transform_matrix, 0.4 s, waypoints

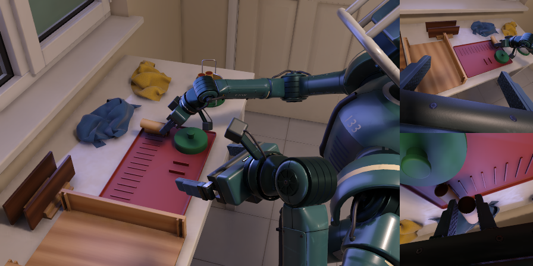R 625 -188 872, 60 3 -80, 6 100 8, 29. L 347 259 1187, 75 -44 -50, -49 -87 4, 110. Base. Camera 202 749 1669, 25 -74 -62, -95 -32 0
right matrix: -0.797 0.058 0.601 0.625 0.094 0.995 0.029 -0.188 -0.596 0.079 -0.799 0.872; gripper: 0.029
left matrix: 0.451 -0.486 0.749 0.347 -0.212 -0.873 -0.438 0.259 0.867 0.039 -0.497 1.187; gripper: 0.110
base: 0.000 0.000 0.000

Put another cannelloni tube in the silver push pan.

right matrix: -0.575 0.498 0.649 0.605 0.687 0.725 0.052 -0.225 -0.445 0.476 -0.759 0.936; gripper: 0.020
left matrix: 0.451 -0.485 0.749 0.347 -0.213 -0.874 -0.438 0.259 0.867 0.038 -0.497 1.188
